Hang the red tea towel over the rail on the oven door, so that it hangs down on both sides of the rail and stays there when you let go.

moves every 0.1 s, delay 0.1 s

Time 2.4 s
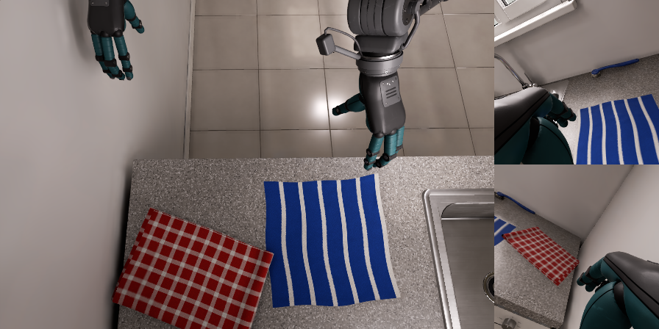C573 R443640352507599491489492401096t515488623i521606624m504606625r487607622e446601471 L549639307488599494455500589096t515512623i521394624m504394625r487393622e604619395

hold
Rm500498500
Ri498500500m500481499r500489501
Ri496500500m500456485r500458494
Ri495500500m502446462r502437467
Rm502461457r503451448
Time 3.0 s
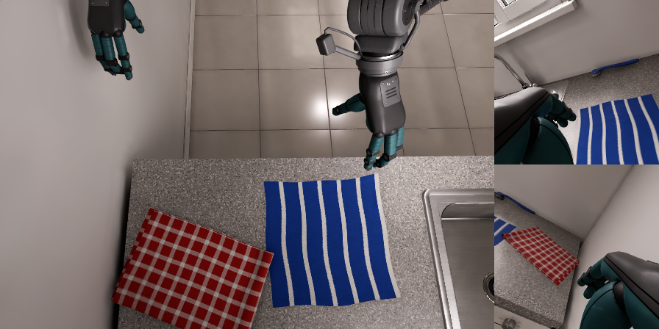C573 R443640352507599491489492401091t515488623i519605624m504582622r487588622e446601471 L549639307488599494455500589096t515512623i521394624m504394625r487393622e604619395

Ri498500500m502484471r502480459
Rr501497481
Rm500499494r500499493
Rt500501500i500499500m500500495r500500495
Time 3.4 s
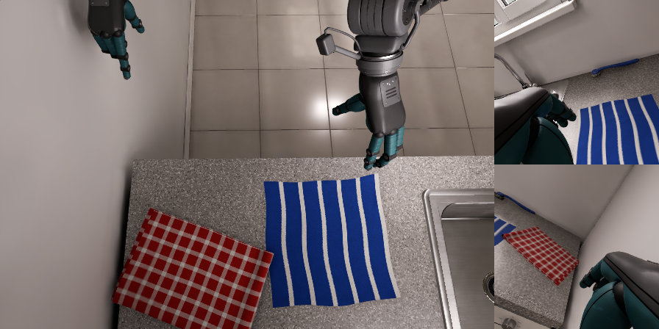C573 R443640352507599491489492401072t515488623i515605624m506544579r490540571e446601471 L549639307488599494455500589096t515512623i521394624m504394625r487393622e604619395

R501498494500502500500t500512501i500489501
R502494485500505500500t500515501i500487501e500513484
R505489471500509500500t500514501i500485501e493522469
R506485459500513500500t500509500i500493500e496531452
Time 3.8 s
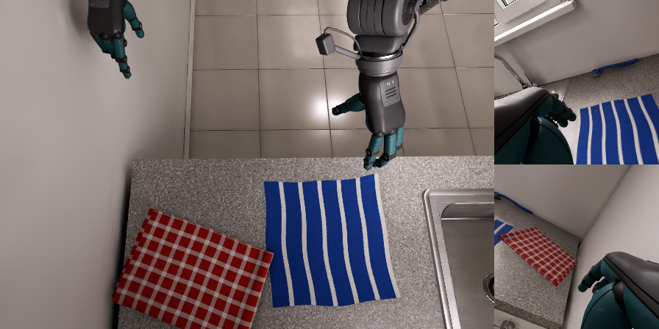C573 R443639350507599491486492401056t515498624i515595625m506544574r490540566e446604468 L549639307488599494455500589096t515512623i521394624m504394625r487393622e604619395

R506484458500514500500t500512500i500487500m500500499r500501498
R505487465500512500500t500505500i500496500m501500500r500501500
R503493480500507500500t500514499i500487499m500500499r500500499
R501497491500503500500t500499500i500502500m500500501r500500501
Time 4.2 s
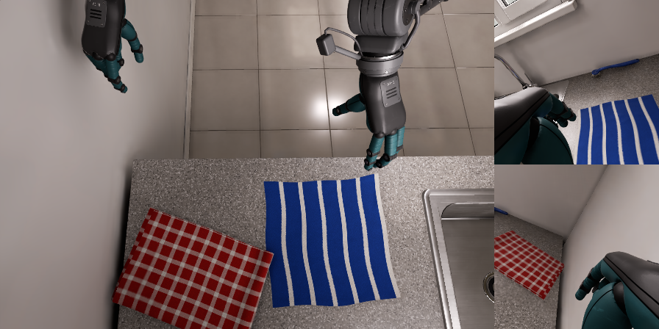C573 R445633333505599489467492406036t515511624i515582625m507544574r490541566e447616447 L550639307489599494455500589096t515512623i521394624m504394625r487393622e604619395

hold
hold
hold
B500500501
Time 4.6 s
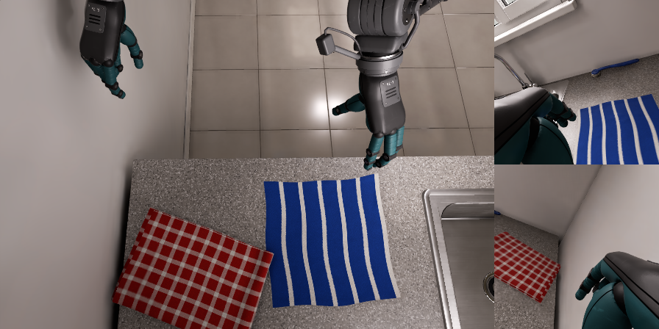C573 R446633332505599489466492406038t515511624i515583625m506544575r490541566e447617446 L549639307488599494455500589096t515512623i521394624m504394625r487393622e604619395

B499500508
B497500521
B495500536
B494500550
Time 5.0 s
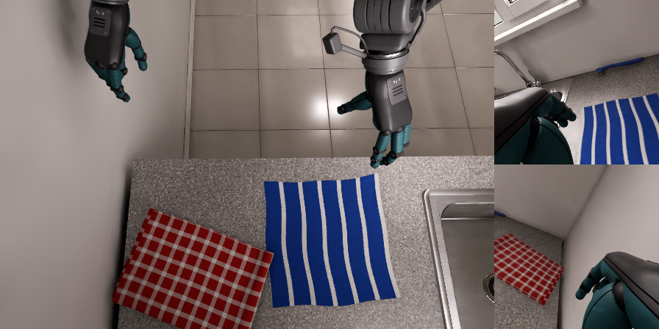C573 R451633329506599489471492405038t515510624i515583625m506544575r490541566e447617443 L556639309489599493450500587096t515512623i521394624m504394625r487393622e606619400

B492500561
B491501570
B490502577
B490502581
